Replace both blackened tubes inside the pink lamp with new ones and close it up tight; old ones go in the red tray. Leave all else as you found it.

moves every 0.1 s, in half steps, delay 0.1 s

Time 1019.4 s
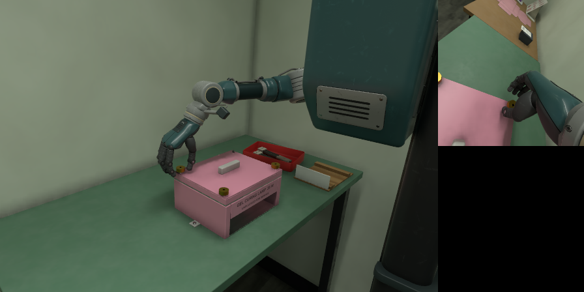C521 R481593447503600504418505443037t515520625i521573626m504573625r488573622l472575609e571542496

R505500550
R458500570
R439502570r499491499
R451500516
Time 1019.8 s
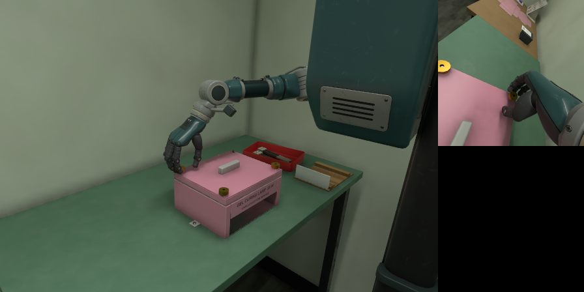C521 R478593455503600503419504442041t515521625i521576626m504578626r488575622l472575609e572540496

R475498442r500499500
R526496420e497506495
R574498448r500501500e547500512
R558500504
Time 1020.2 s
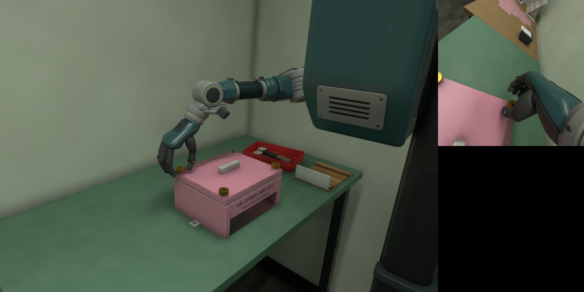C521 R478593447503600504418505443037t515520625i521573626m504573625r488573622l472575609e567541495

R505502550
R458500570
R439502570r499492500
R451502516r499496500
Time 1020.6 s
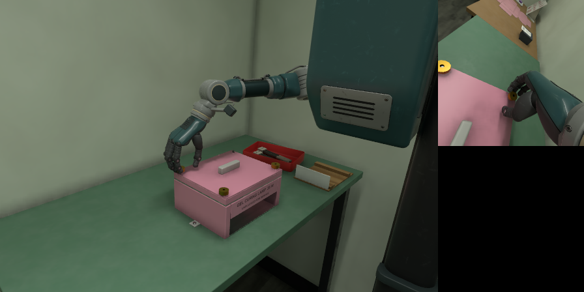C521 R476593457503600503418504442041t515521625i522577626m504575626r488574622l472575609e570539496

R474498443r500499500
R526498420
R574498448r500501500e547502512
R558500504
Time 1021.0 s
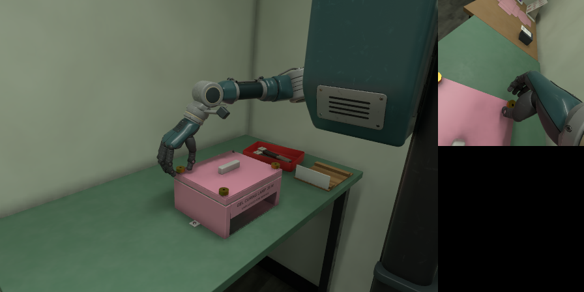C521 R481593447503600504418505443037t515520625i521573626m504573625r488573622l472575609e571541496

R505500550
R458500570
R440504569r499493499
R450506515
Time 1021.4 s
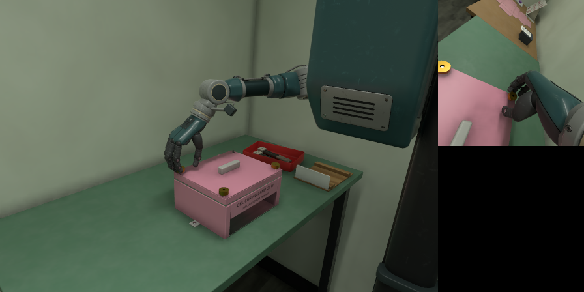C521 R476593457503600503418504442041t515521625i522578626m504575626r488574622l472575609e570539497

R474500443i499495499r500499500
R526498420r500501500
R575498447
R558498504e550492517
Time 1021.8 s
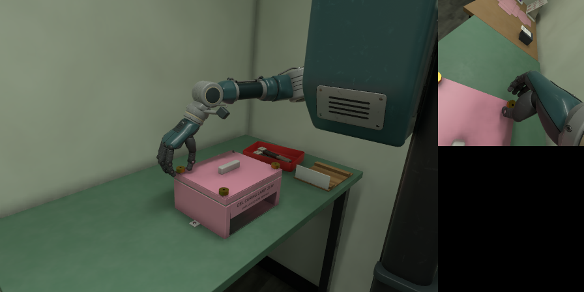C521 R481593446503600504418505443037t515520625i521572625m504573625r488573621l472575609e571541496

R503500551e516482513
R458500570r500499500
R440504569r499494500
R444504528
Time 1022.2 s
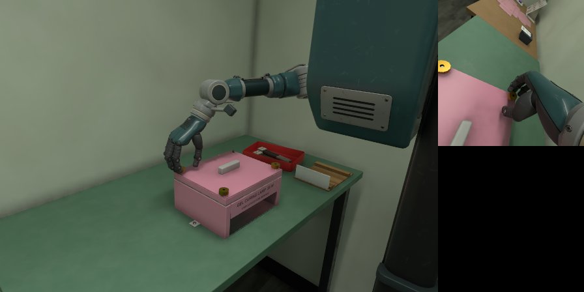C521 R476593457503600503418504442041t515521625i522578626m504575626r488574621l472575609e570538497

R461500471
R493498454499500503500
R523500477497500507500r500501500
R527502497496500508500
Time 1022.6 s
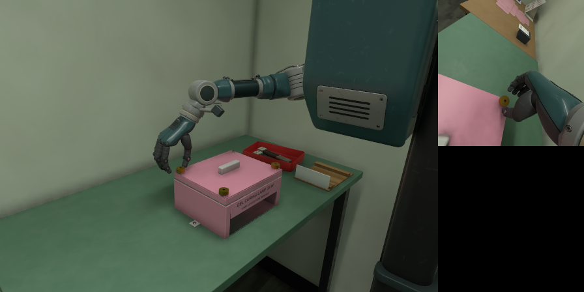C521 R473593453502600503418503443038t514520625i521573625m504573625r488573621l472575609e566540495

R513502501498500504500
hold
hold
hold
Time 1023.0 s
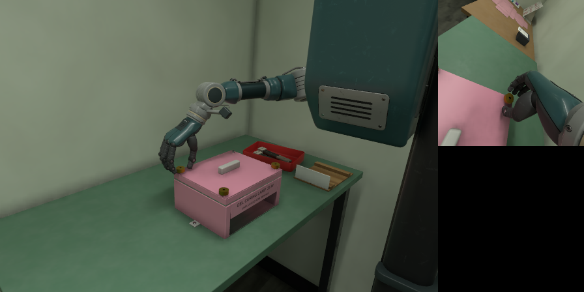C521 R475593453499600501418500443037t515521624i521573625m504573625r488574621l472575609e570541496

hold
R507498514504486495500
R509496528506472491500
R490496531504466495500
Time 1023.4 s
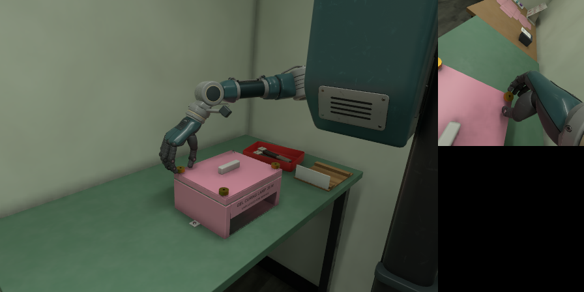C521 R476593456502600504424504435039t515521624i521576626m504573625r488574621l472575609e569539496

R472498519502468499500
R482498469502480499500i500494499e464494490
R510498421500492500500i500497500
R557498435
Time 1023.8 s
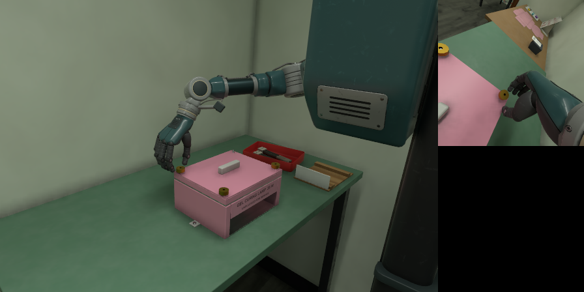C521 R474593451502600505436505424038t515520625i521572625m504573625r488574621l472575609e563538495

R584500482500498500500i500501500
R543502529500486500500
R476500554499472498500
R428500554501468497500r499498500
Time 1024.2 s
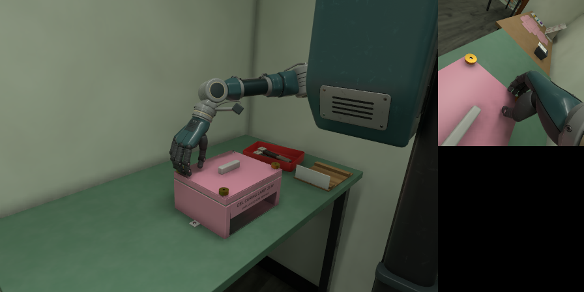C521 R482592453501600504444504417038t515520625i521573625m504574626r489577621l472575609e569537497

R420504535502470499500r499495500
R462502480502480499500i500499500m499493499r500498500
R520498433i500496500m500499500e499500498
R573498451r500501500e551498521
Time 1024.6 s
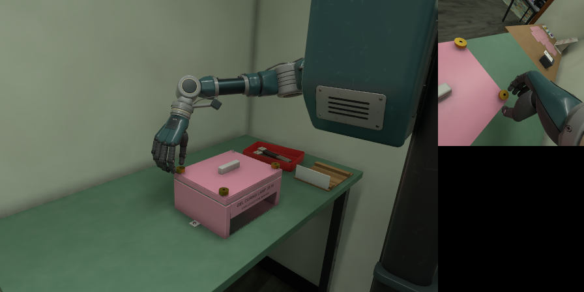C521 R474593451502600505458506409038t515520625i521573625m504572625r488573621l472575609e559537493

R587498504501498502500
R531500539500486500500
R459500547499474498500
R413500532500468500500
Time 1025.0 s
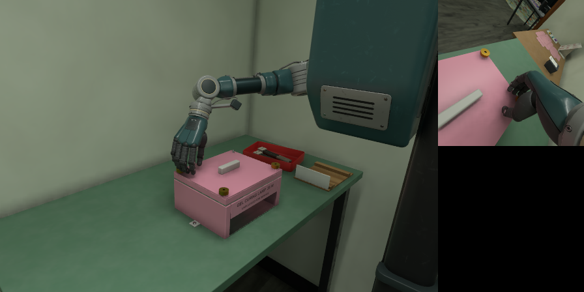C521 R482592455501600505468505406038t515521625i521573625m504574626r489578621l472575609e563536496

R412504513502472499500r499495500
R468502471502484499500m499493499
R536498439e517502508
R584498470e563500530
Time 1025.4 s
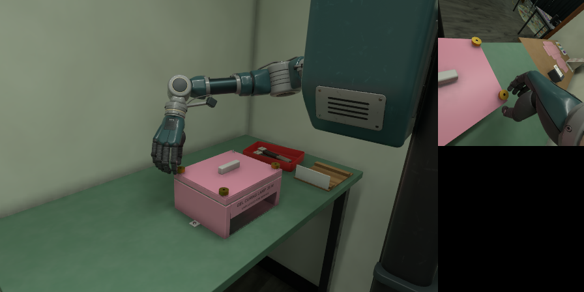C521 R475593451501600505481505402038t515520625i521573625m504573626r488573621l472575609e555536492

R583496523r500501500e573496533
R521500542e525496512
R452500532
R412500516r499498500
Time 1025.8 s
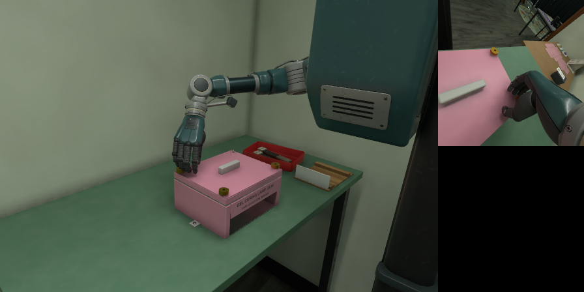C521 R482592456500600505481505402038t515521625i521573625m504574626r489578622l472575609e560536495

R414504505m500499499
R470502470m499492498
R536498439i498495499m500498499
R583498469i499499500e563502530
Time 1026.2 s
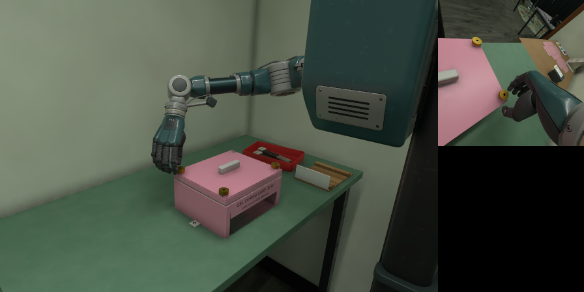C521 R473593453501600505481505402037t515521624i521573625m504572625r487573622l472575609e552536491

R582498522m500501500
R523500542
R453500534
R413500518
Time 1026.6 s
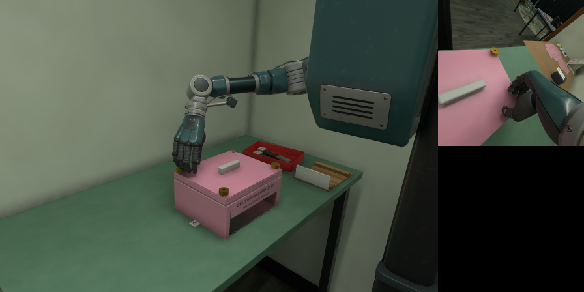C521 R482592456500600505481505402038t515521625i521573626m504574625r489578622l472575609e560536495

R413504503
R470504470m499493500
R535500440e524504510
R581498470m500499500e564500531
